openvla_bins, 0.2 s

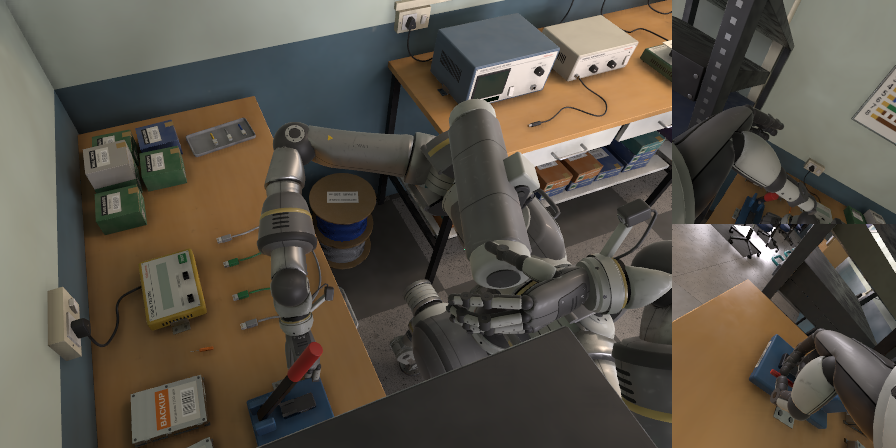R -54 299 963, -5 62 78, 30 75 -58, 0, tips 15 31 90, 16 45 91, 6 38 53, -8 35 48, -18 35 43. L 161 58 535, -79 -25 56, 58 -59 56, 81, tips 13 10 103, 18 -89 104, 3 -89 105, -11 -90 102, -24 -88 86. Camera 1004, 1 -61 -79

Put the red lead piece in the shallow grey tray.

118 97 147 125 135 148 0 128 128 128 128 128 128 128 128 128 128 128 128 128 128 128 128 128 128 128 128 128 255 128 128 128 128 128 128 128 128 128 128 128 128 128 128 128
